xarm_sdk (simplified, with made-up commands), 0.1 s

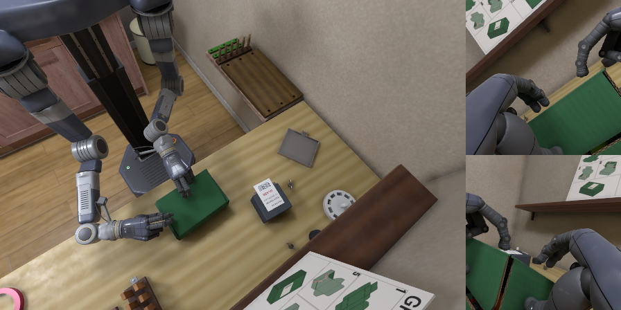R 553 -116 114, 17 83 -53, 61 34 72, 50, tips 16 16 124, 23 80 125, 6 82 125, -10 41 66, -21 39 59. L 516 -13 125, 60 -6 -80, -80 8 -60, 55, tips 15 -12 124, 24 -82 125, 7 -82 126, -10 -40 66, -22 -39 59. Base. Camera 777 -69 953, -29 32 -90, 62 78 7
right.set_servo_cartesian([553.1, -116.1, 113.8, 126.5, -26.4, 150.3])
right.set_gripper_position(439)
right.move_thumb(16.1, 16.3, 123.9)
right.move_index(23.3, 80.0, 125.0)
right.move_middle(6.2, 81.8, 125.3)
right.move_ring(-9.8, 40.5, 65.9)
right.move_little(-20.9, 39.0, 59.2)
left.set_servo_cartesian([515.8, -12.7, 125.4, -143.3, 0.0, -95.5])
left.set_gripper_position(490)
left.move_thumb(14.8, -11.7, 124.1)
left.move_index(23.7, -82.1, 125.3)
left.move_middle(6.6, -82.2, 125.5)
left.move_ring(-9.7, -40.2, 66.0)
left.move_little(-21.5, -39.2, 59.2)
base.move(0.0, 0.0, 0.0)

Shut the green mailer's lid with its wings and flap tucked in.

right.set_servo_cartesian([553.0, -114.5, 110.1, 126.5, -26.4, 150.3])
right.set_gripper_position(550)
right.move_thumb(11.4, 4.9, 123.9)
right.move_index(23.3, 81.6, 125.7)
right.move_middle(6.1, 81.6, 125.2)
right.move_ring(-9.8, 40.5, 65.7)
right.move_little(-20.6, 39.0, 59.2)
left.set_servo_cartesian([512.1, -13.0, 118.8, -139.5, 0.3, -95.5])
left.set_gripper_position(488)
left.move_thumb(15.5, -11.6, 124.2)
left.move_index(24.4, -82.2, 125.3)
left.move_middle(6.6, -82.3, 125.5)
left.move_ring(-9.8, -40.2, 65.5)
left.move_little(-21.3, -39.3, 59.3)
base.move(0.0, 0.1, 0.0)
